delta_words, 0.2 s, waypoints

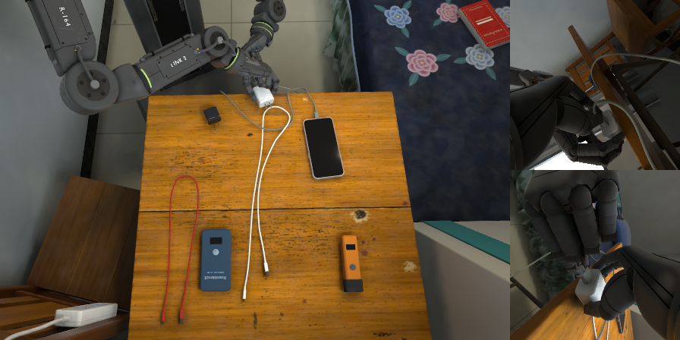R 18 882 530, 21 86 -48, 93 -2 37, 35, tips 4 14 103, 20 61 105, 5 62 106, -9 36 47, -19 35 42. L 1 881 574, 31 14 -94, 94 7 32, 0, tips 11 -37 102, 13 -49 106, 5 -37 55, -9 -35 49, -18 -35 44. Base. Camera 1551, 0 94 34, 100 0 0

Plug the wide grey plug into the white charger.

R down 3 near 2 tipaway 0 close 15t507542483i497479493m500478491r500500500l500500500 L right 1 down 1 away 1 tipaway 0 open 12t501517502i499492499m500500506r500501506l500501503
